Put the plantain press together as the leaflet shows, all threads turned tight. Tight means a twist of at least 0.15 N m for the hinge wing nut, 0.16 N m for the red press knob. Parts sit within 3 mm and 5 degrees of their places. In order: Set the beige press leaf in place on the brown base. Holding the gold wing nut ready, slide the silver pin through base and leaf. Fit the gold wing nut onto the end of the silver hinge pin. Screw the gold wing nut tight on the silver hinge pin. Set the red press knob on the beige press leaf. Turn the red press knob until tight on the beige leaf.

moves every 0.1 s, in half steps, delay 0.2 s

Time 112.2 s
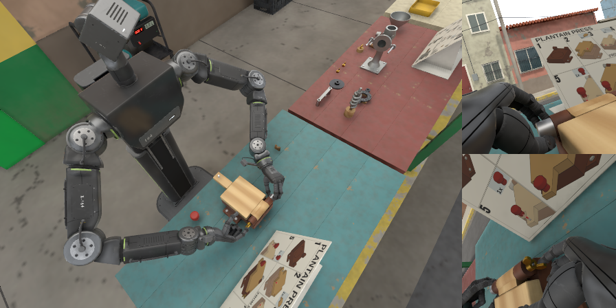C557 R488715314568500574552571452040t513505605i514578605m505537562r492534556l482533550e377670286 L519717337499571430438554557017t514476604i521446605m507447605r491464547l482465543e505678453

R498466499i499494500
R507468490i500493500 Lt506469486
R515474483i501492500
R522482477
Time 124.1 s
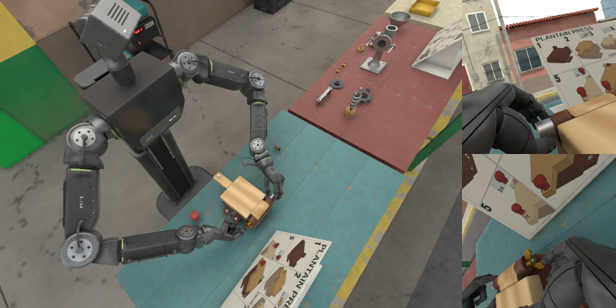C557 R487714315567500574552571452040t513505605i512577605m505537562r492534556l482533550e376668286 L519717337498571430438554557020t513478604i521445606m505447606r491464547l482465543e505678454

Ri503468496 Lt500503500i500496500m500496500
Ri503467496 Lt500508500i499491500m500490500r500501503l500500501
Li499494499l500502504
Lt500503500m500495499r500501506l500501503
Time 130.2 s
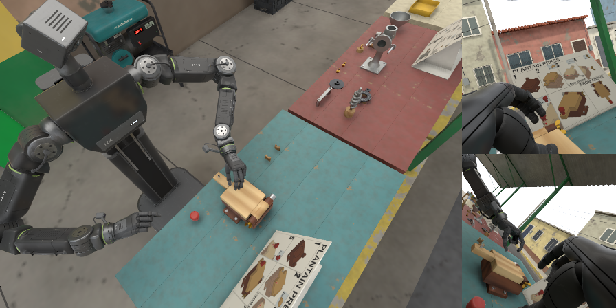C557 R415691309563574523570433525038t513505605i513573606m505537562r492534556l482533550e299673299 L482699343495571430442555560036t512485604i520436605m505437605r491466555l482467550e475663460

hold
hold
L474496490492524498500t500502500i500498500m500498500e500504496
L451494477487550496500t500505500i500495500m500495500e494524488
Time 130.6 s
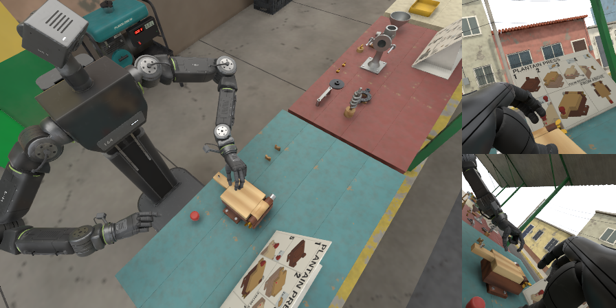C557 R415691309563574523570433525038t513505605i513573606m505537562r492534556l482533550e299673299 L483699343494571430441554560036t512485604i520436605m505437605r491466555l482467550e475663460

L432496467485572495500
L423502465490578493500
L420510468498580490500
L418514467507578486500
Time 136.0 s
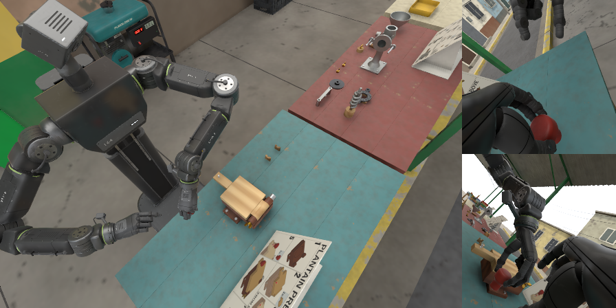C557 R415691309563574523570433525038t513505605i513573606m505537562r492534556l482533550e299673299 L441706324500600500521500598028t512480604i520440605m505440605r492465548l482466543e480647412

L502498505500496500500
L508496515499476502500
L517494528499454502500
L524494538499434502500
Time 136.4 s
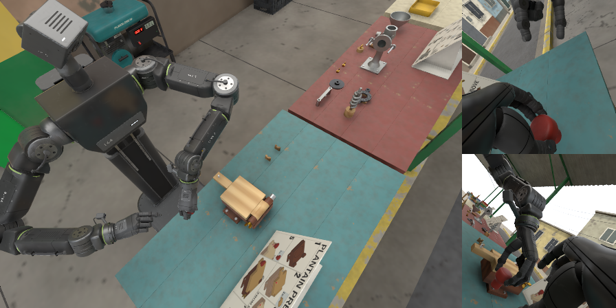C557 R415691309563574523570433525038t513505605i513573606m505537562r492534556l482533550e299673299 L442706324500600501520499598028t512480604i520440605m505440605r492464547l481465542e480647412

L527492542500426500500
L528494543500422500500e502514519
L529492541500420500500e501512512
L529492541500420500500e501498503
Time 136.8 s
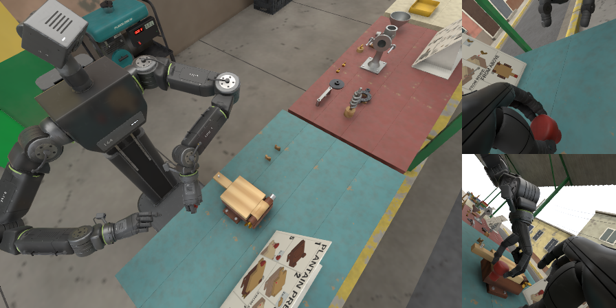C557 R415691309563574523570433525038t513505605i513573606m505537562r492534556l482533550e299673299 L445705330499600501487499599028t512480604i520440605m505440605r492464547l481465542e481650416

L528492543500420500500e501474489
L528494543501422498500e503446479
L526494543501422498500e500420464
Re503500499 L527494542501422498500e491390449
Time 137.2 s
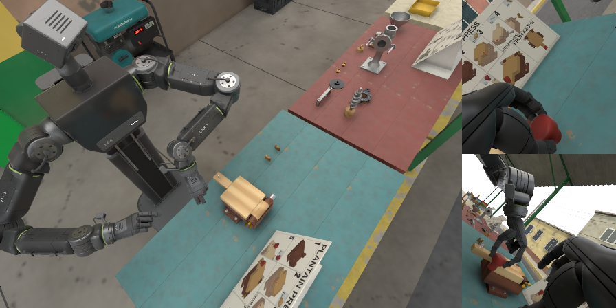C557 R415691309563574523570433525038t513505605i513573606m505537562r492534556l482533550e299673299 L450704336498600500447499585028t512480604i520440605m505440605r492464547l481465542e481650418

L528492543500420500500e481368442
L530492543503420499500e471364437
L534490545503418499500e463378442
L532490544503420499500e459396447
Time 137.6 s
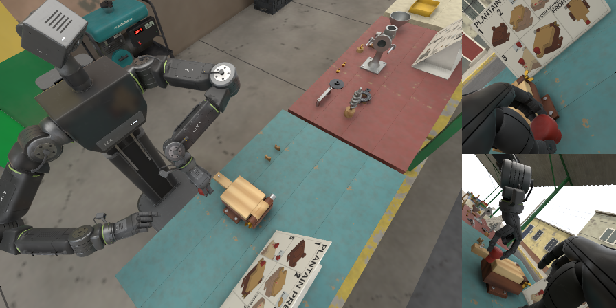C557 R415691309563574523570433525038t513505605i513573606m505537562r492534556l482533550e299673299 L454703342498600498417499555028t512480604i520440605m505440605r492464547l481465542e481636412

L532490544503420499500e458414453
L532492544503420499500e461428461
L529492545503420499500e458434462
L529492545502420501500e455436465
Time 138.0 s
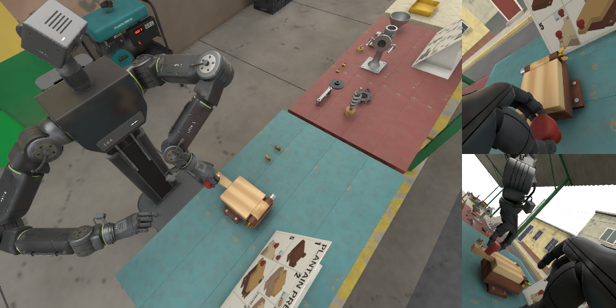C557 R415691309563574523570433525038t513505605i513573606m505537562r492534556l482533550e299673299 L458702348499600498401499515028t512480604i520440605m505440605r492464547l481465542e475619404

L527492544502420501500e454438467
L530490543502418501500e465454476
L529490541502422501500e468460483
L521492530500444500500e477476487
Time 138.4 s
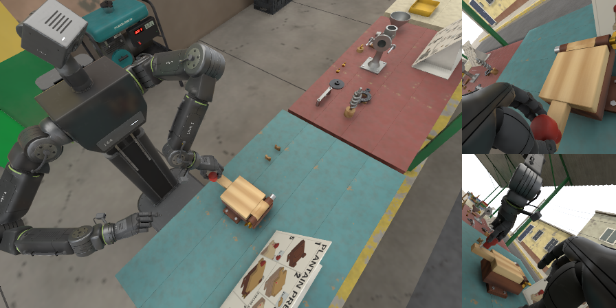C557 R415691309563574523570433525038t513505605i513573606m505537562r492534556l482533550e299673299 L463701355499600498404498473028t512480604i520440605m505440605r492464547l481465542e469608399

L511496519500468500500
hold
hold
hold
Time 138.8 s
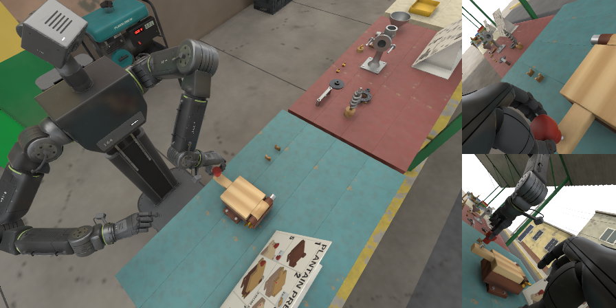C557 R415691309563574523570433525038t513505605i513573606m505537562r492534556l482533550e299673299 L466700359499600498416498446028t512480604i520440605m505440605r492464547l481465542e465603397

L502506505499498497500t501482495i499510497m500508498
L502512505498498495500
L502514505
L502514505
L500512504
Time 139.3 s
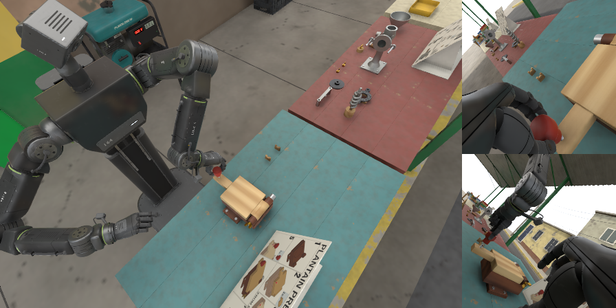C557 R415691309563574523570433525038t513505605i513573606m505537562r492534556l482533550e299673299 L466701359500600497417499445028t512480604i520440605m505440605r492464547l481465542e465604396

L500512504
L498512504
L499512502
L499508502500510500500
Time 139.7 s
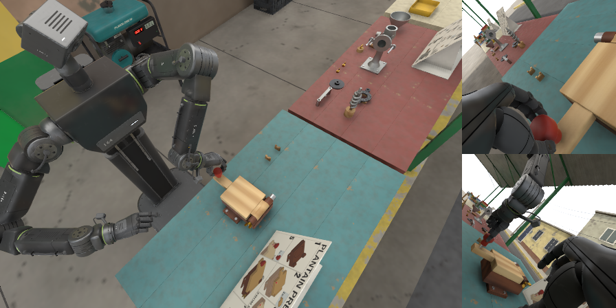C557 R415691309563574523570433525038t513505605i513573606m505537562r492534556l482533550e299673299 L467703360502600497417500444028t512480604i521440605m505439605r492464547l481465542e465605395

L501504503500526500500
L500500504500548500500
L500500504500570500500t503482495e519496534
L500500504499598502500e531498555
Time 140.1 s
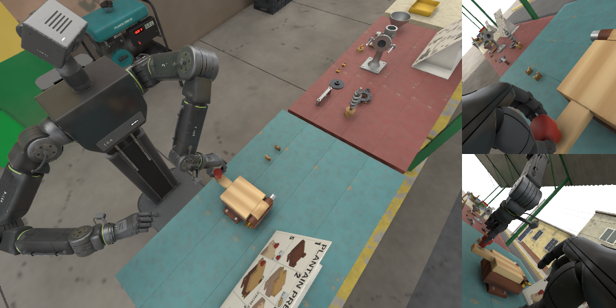C557 R415691309563574523570433525038t513505605i513573606m505537562r492534556l482533550e299672299 L467705360502600497415500448028t512480604i521440605m505439605r492464547l481465542e465606394

L501502503499620502500e558520592
L499500502499636502500e576546632
L496500503499642502500e584574667
L496500503499644502500e573590689
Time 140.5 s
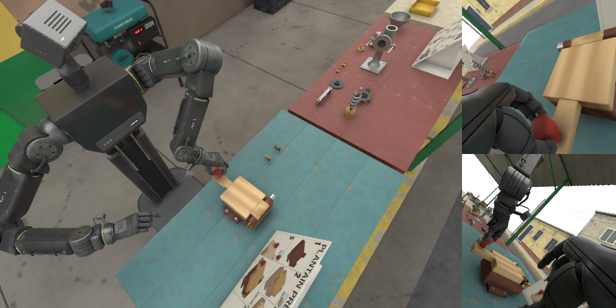C557 R415691309563574523570433525038t513505605i513573606m505537562r492534556l482533550e299673299 L467705360499600497400499501028t513480604i520440605m505440605r492464547l481465542e472607407

L500500504497644501500e551594689
L500500504497646501500e528586676
L499500506497642501500e510564636
L500500504496622500500e499532584
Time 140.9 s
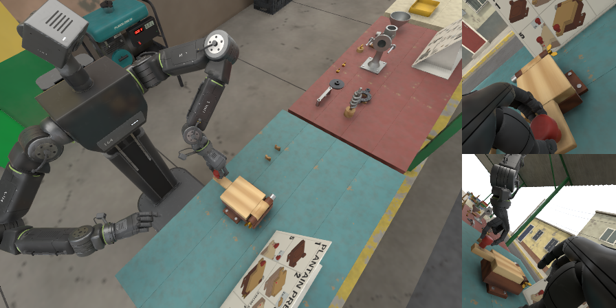C557 R415691309563574523570433525038t513505605i513573606m505537562r492534556l482533550e299673299 L466705360496600500430497571028t513480604i521440605m505440605r492464547l482465542e482620435

L498500504495600502500
L498500504496582503500t500483495i498511498e492454489
L499500502499572502500e491446463
L502500501500568500500e499482479
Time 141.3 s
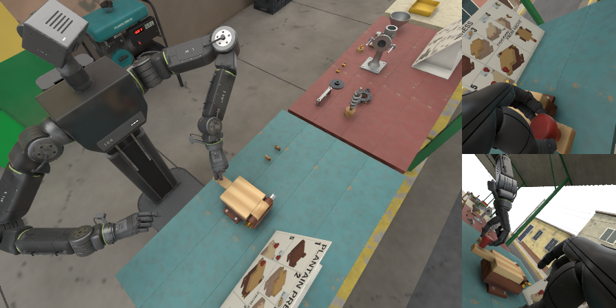C557 R415691309563574523570433525038t513505605i513573606m505537562r492534556l482533550e299673299 L466705360497600502482497598028t513479604i521439605m505439605r492464547l481465542e482623445

L502500501498568499500
L502500501497572501500e514580522
L501500503498578504500
L501500503500596504500
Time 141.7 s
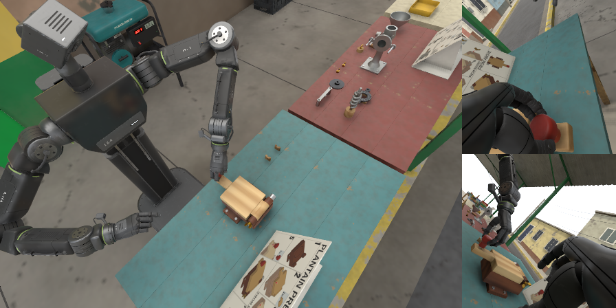C557 R415691309563574523570433525038t513505605i513573606m505537562r492534556l482533550e299673299 L466705360499600503526497597028t512479604i520439605m505439605r492464547l481465542e482622443

L499500502501616503500
L497500501501634503500e509548422
L496500500500642504500
L496500500502646505500e497516381
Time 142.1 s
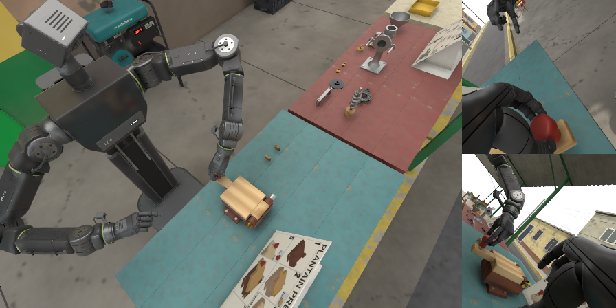C557 R415691310563574523570433525038t513505605i513573606m505537562r492534556l482533550e299672299 L467705360500600505571497570028t513480604i520440605m505439605r492464547l481465542e484633439

L496500500503646504500e488492368
L494500499503646504500e473450349
L496500500504642502500e451410339
L497500501502606501500e452414370
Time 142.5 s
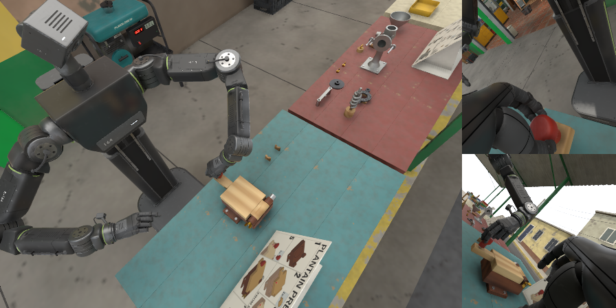C557 R415691309563574523570433525038t513505605i513573606m505537562r492534556l482533550e299672299 L467705360502600504600498499028t512480604i520440605m505440605r492464547l481465542e483633421

L499498502502562501500t500480495m501506499
hold
hold
hold
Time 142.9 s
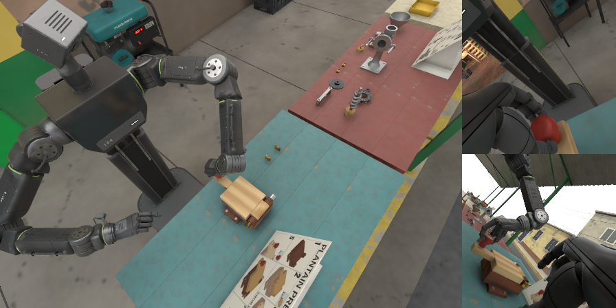C557 R415691309563574523570433525038t513505605i513573606m505537562r492534556l482533550e299672299 L467705360503600503585499447028t513481604i520441605m505441605r492464547l481465542e477623406

hold
Lt500489498i499505499m500504499
L499500502501496498500t500499500i500501500m500501500
L499500502500492500500t500501500i500499500m500499500
L499500502497488501500t500501500i500498500m500498500
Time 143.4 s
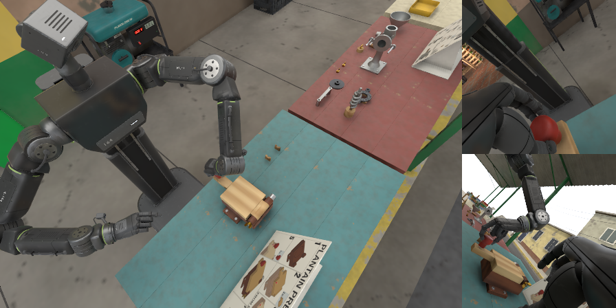C557 R415691309563574523570433525038t513505605i513573606m505537562r492534556l482533550e299672299 L467705360503600503584499446028t512481604i520441605m505440605r492464547l481465542e477622405

L500502504496480505500t500502500i500498500m500498500
L500502504493468505500t500502500i500497500m500497500
L500500504494434504500t501506500i500495500m500495500r500501502l500500501e528530571
L500498504496398500500t501504500r500501503l501502504e535546606
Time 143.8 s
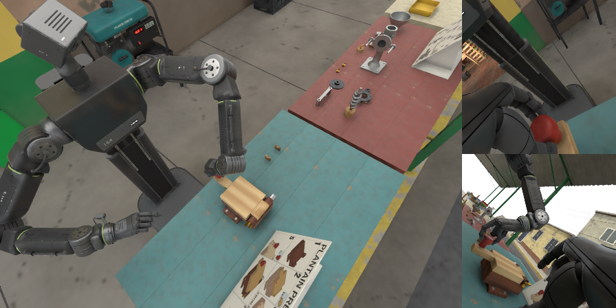C557 R415691309563574523570433525038t513505605i513573606m505537562r492534556l482533550e299672299 L467705360502600502588499452033t512484605i520438605m505438606r492464547l481465542e478623408

L500498504498370499500l500501503e536560637
L500498504497358501500r500501505l501502505
L500498504497354501500l500500503e513532639
L501496503497352501500r500501504
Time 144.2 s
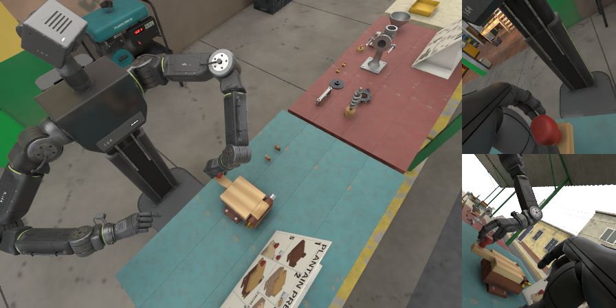C557 R415691309563574523570433525038t513505605i513573606m505537562r492534556l482533550e299673299 L467706360502600501600498493042t513488605i520434605m505433606r492465550l482466545e482628420

L499498502497356501500l500500501e494498608
L499496502496362500500l500500501e490488584
L496496500496374500500r500500501e491478560
L493494501495386502500l500500501e493490543
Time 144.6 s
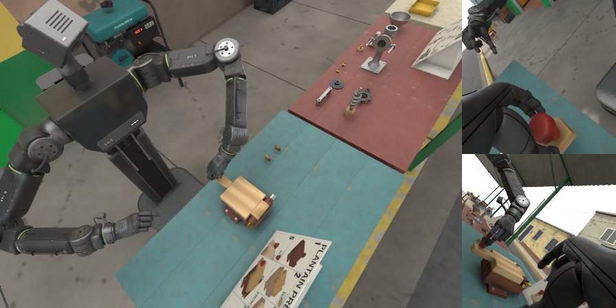C557 R415691310563574523570433525038t513505605i513573606m505537562r492534556l482533550e299673299 L467706361502600503575497566042t513488605i520434605m505433606r492466555l482466548e484630440

L491496500495394502500e495528538
L492498498496388500500e500566533
Re503500499 L496496498496372498500e503570508
L504494497495358497500
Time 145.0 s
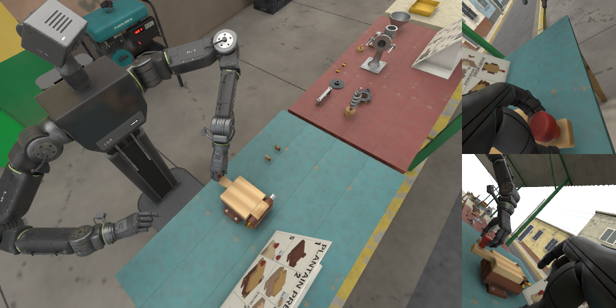C557 R415691309563574523570433525038t513505605i513573606m505537562r492534556l482533550e299673299 L467706361501600503519497598042t513488605i520433605m505433606r492467555l482467550e482629448

L504494495494352495500e512530428
L502494496494350495500e515502387
L495498496497352496500e501422327
L496498498500352496500e475360290
